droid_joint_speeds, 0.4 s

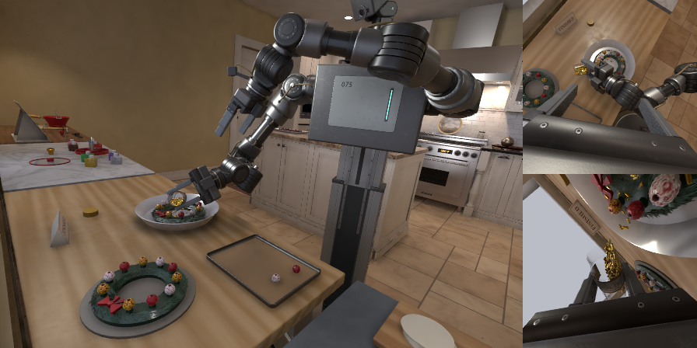R joints 10 35 -42 112 61 -52 -49, 568 -397 108, 86 -37 -34, -9 56 -83, 41. L joints 99 -22 -82 65 -65 5 -87, 460 -288 314, 4 -53 -85, -100 -6 -1, 110. Torso joints 776. Camera 1078 146 389, -85 -46 -25, -49 87 9

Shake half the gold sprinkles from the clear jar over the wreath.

[-0.29, -0.15, 0.10, 0.35, 0.34, 0.15, -0.53, 0.72, 0.00, 0.00, 0.00, 0.00, 0.00, 0.00, 0.00, 0.00, 0.000]
